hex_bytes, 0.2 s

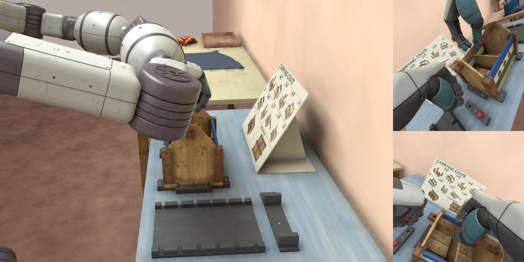R -33 431 1251, 5 99 11, 100 -5 5, 24, tips 21 37 153, 30 81 155, 6 81 155. L -60 499 1401, 6 100 -2, -88 6 47, 2, tips 22 -45 153, 30 -66 154, 6 -68 155. Base. Camera 623, -1 38 92, 100 3 0

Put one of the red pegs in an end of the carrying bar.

7697F772A8047E87B1CAE8008008008007F280080080080080E7EA6F8800800800FF48007ED7F77FC8117FC800800800800800800
